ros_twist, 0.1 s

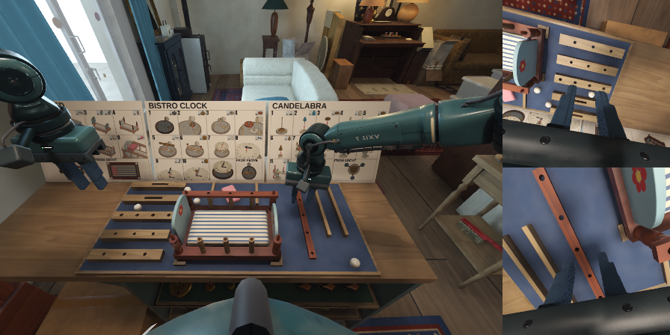R 494 -149 99, -3 0 -100, 17 98 0, 32. L 401 329 266, 1 0 -100, 0 100 0, 28. Base. Head 0 41. Camera 113 0 561, 75 0 -66, 0 -100 0

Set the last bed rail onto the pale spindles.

right_twist: {linear: {x: 0.003, y: -0.056, z: -0.130}, angular: {x: 0.01, y: -0.07, z: 0.48}}
right_gripper: {position: 0.032}
left_twist: {linear: {x: 0.000, y: 0.000, z: 0.000}, angular: {x: 0.00, y: 0.00, z: 0.00}}
left_gripper: {position: 0.028}
cmd_vel: {linear: {x: 0.000, y: 0.000}, angular: {z: 0.00}}
head: {pan: 0.00, tilt: 0.00}
